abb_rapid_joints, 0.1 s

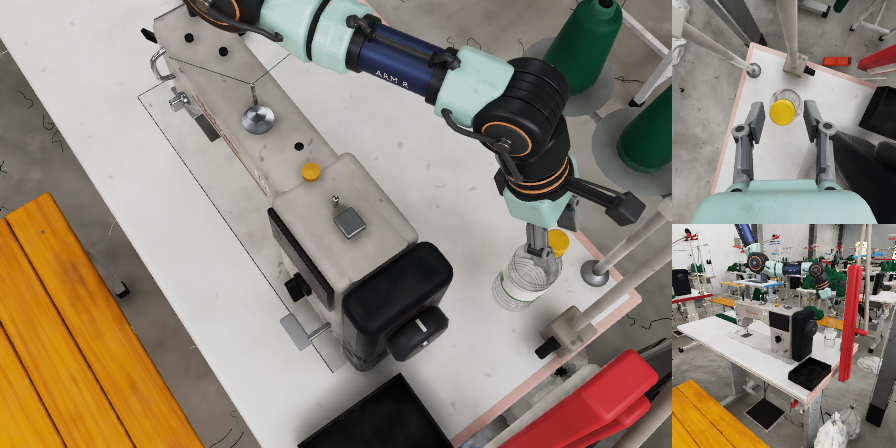R joints -26 14 77 0 -65 6, 477 233 982, 40 20 -90, 35 -93 -5, 47. Torso joints 513. Base. Camera 552 -144 1705, -31 22 -92, 59 81 0
MoveAbsJ [-25.9,14.3,76.8,0.2,-64.9,5.9], vmax, fine, tool0;
g_MoveTo 47.4;
Set_torso [513.3];
Set_base [0.0,0.0,0.0];

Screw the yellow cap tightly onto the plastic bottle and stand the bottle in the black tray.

MoveAbsJ [-26.0,12.2,77.9,0.0,-60.4,0.2], vmax, fine, tool0;
g_MoveTo 7.4;
Set_base [-0.2,0.2,0.0];
